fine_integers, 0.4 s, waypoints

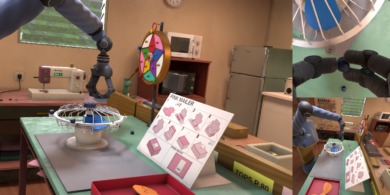R 738 67 1051, 0 1 -100, -75 66 1, 7, tips 0 -16 158, 15 13 160, -15 14 160. Base. Camera 639 -1498 1333, 20 97 -16, 98 -19 10
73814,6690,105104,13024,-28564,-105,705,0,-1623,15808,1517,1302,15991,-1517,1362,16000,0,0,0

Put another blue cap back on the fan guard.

75502,5556,103244,12581,-28774,77,0,0,-1248,15636,1517,960,15853,-1517,1057,15857,2,3,-2
